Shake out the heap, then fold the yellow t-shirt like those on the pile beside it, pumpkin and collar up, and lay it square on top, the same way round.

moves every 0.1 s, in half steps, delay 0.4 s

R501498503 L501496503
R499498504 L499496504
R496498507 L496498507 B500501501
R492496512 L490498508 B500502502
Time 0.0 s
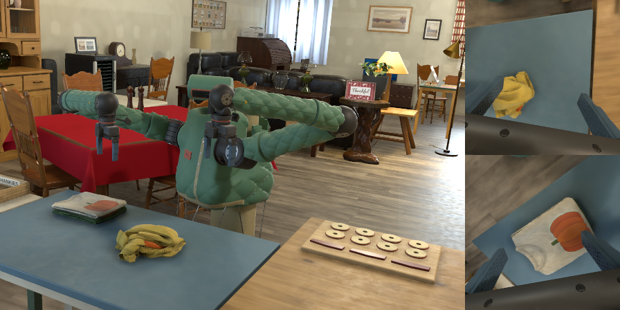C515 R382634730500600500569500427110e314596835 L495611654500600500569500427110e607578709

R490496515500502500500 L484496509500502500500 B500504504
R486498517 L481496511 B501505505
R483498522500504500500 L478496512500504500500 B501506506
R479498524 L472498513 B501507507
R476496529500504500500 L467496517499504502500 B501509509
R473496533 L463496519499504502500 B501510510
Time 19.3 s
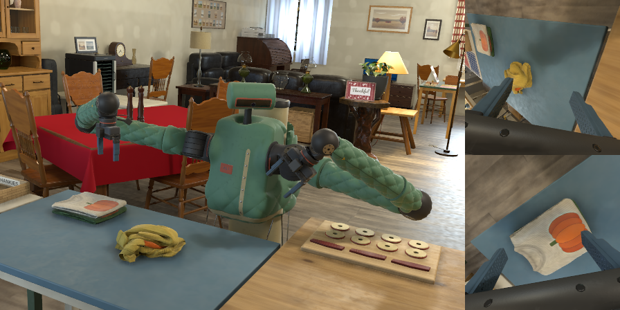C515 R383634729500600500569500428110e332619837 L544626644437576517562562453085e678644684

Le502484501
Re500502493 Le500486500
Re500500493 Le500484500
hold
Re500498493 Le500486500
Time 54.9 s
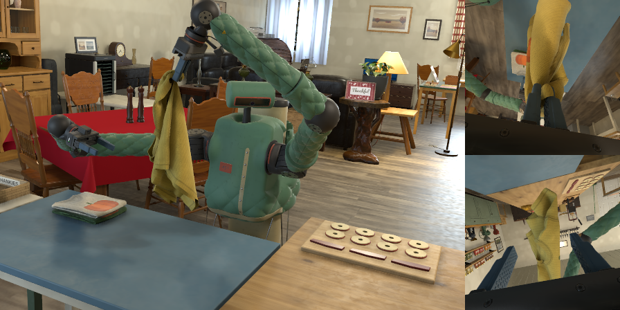C515 R395612672587526458544500590079e331642813 L460542635462591519456500410007e579564657

R515498496501494498500
R528502487499490497494
R548508475499480494500
R567510465498472492489e522558395
R580514455499468490500e538592364
R583516455498466489494e551604359
R583516455498464489500e566602351
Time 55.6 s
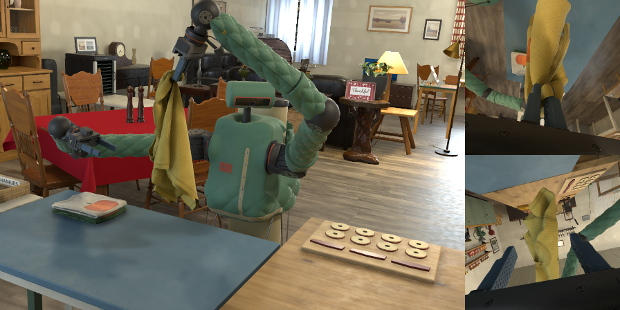C515 R400613670590524464537500593073e332644806 L460542635462591519456500410007e579565657

R581512458498466489495e571584362
R580514460498466489500e575568370
R498500503500500500500 B500500500
hold
hold
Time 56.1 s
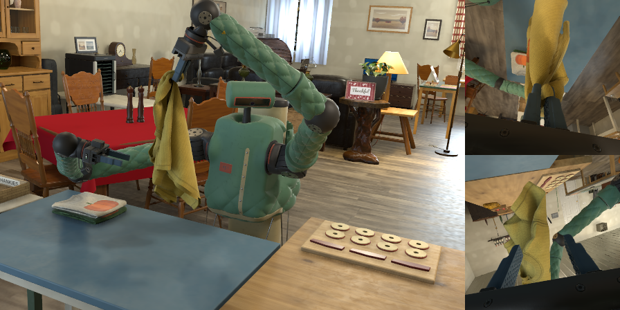C515 R418617659598516491509499600057e343665774 L459542635462591519456500410007e579564657

hold
R503498499500500500497
hold
Re499492497
R503498502500500500497e496486502
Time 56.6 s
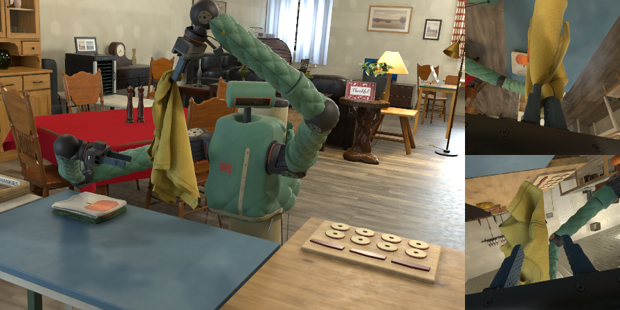C515 R418617659598515491509499600057e343665774 L459542635462591519456500410007e578564657

Re493476503
hold
hold
hold
hold
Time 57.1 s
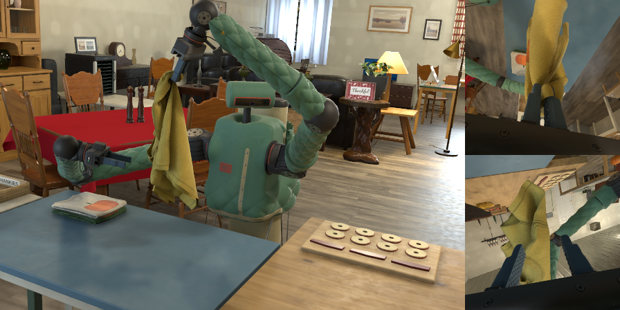C515 R418617658598515491509499600054e342662775 L459543635462591519456500410007e579564657

hold
hold
R503496502
hold
hold
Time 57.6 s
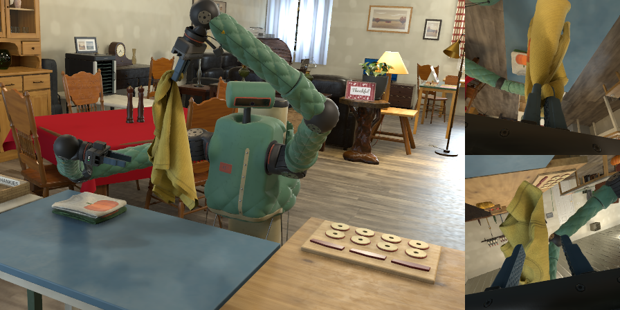C515 R418617659598515491509499600054e341661776 L459542635462591519456500410007e579564657

hold
Re502496494
Re494474501
Re489456509
Re489450509
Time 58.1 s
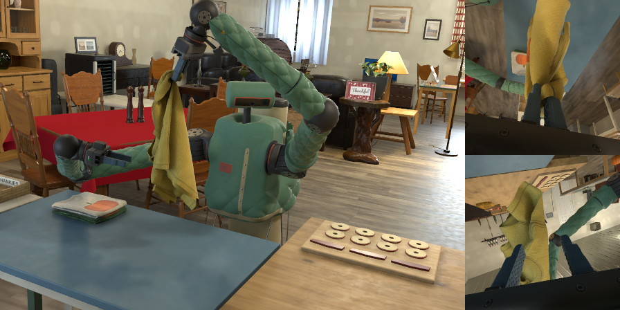C515 R418617659598515491509499600054e341661776 L459542635462591519456500410007e579564657

Re492452504
Re493454507
Re494452506
Re496454502
Re498462499
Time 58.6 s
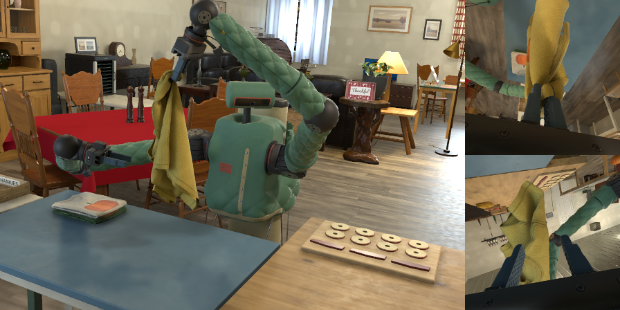C515 R418617659598515491509499600054e338651780 L459542635462591519456500410007e579564657

hold
hold
hold
hold
hold
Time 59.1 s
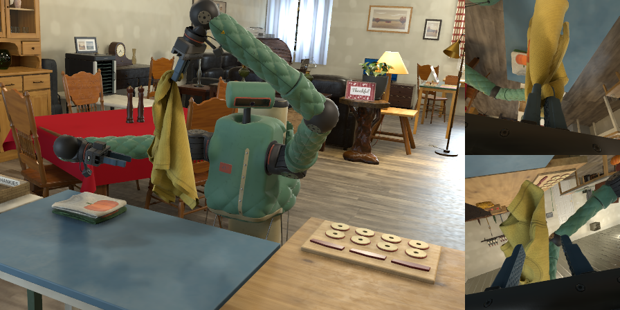C515 R418617659598515491509499600054e336640783 L459542635462591519456500410007e579565657

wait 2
R503494502 L503494502
R503484502e503494488 L503486502e486494496
R503470502e503478488 L503472502e486480496
R504456501e504466486 L505456503e484468494
R503448502e504464486 L506448502e481462497
R502446501e504462486 L504446501e479460498
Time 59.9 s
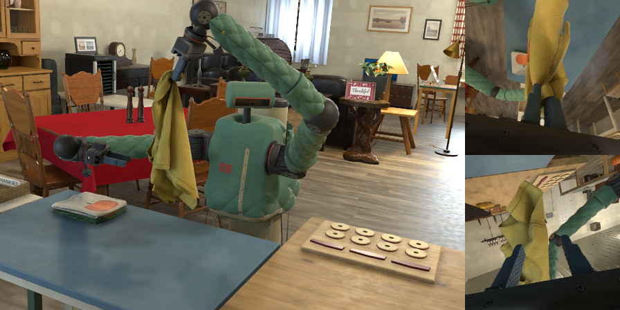C515 R418617659598515491509499600054e336639783 L459542635462591519456500410007e578564657

R502452501e504464486 L502452501e481464497
R503460499e504466486 L502458501e484468494
R504458501e504466486 L504458501e486468493
R504456501e503464488 L506456502e486466496
R503454502e503464488 L506456502e484466494
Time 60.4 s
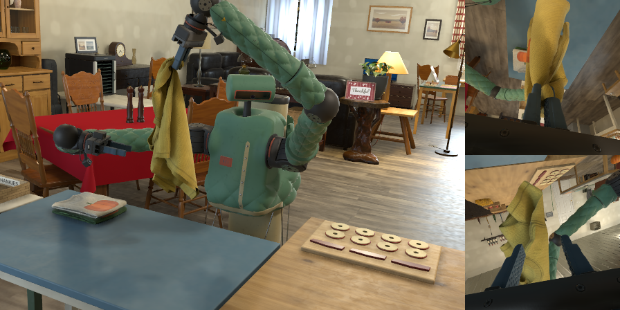C515 R418605659598515491509499600054e336628783 L459531635462591519456500410007e578553657

R503456502e503466488 L503456502e484466494
R503452502e504462486 L503452502e482462495
R503454502e504462486 L503454502e483462496
R503458502e504464486 L504458501e484466494
R503456499e504464486 L504456501e484464494
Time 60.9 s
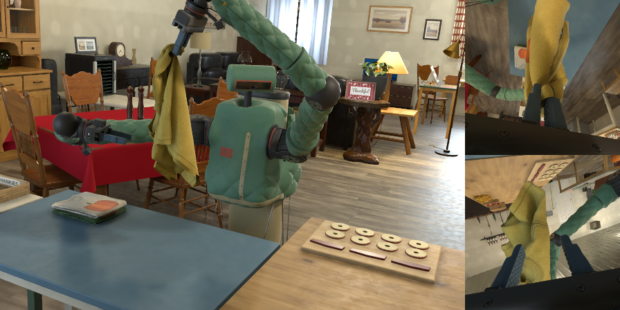C515 R418595659598515491509499600054e336618783 L459521635462591519456500410007e578543657

R503456499e504464486 L503454502e484464494
R503458502e503464488 L505458503e487466494
R503470502e504468491 L505470503e489472491
R503484502
L504494501
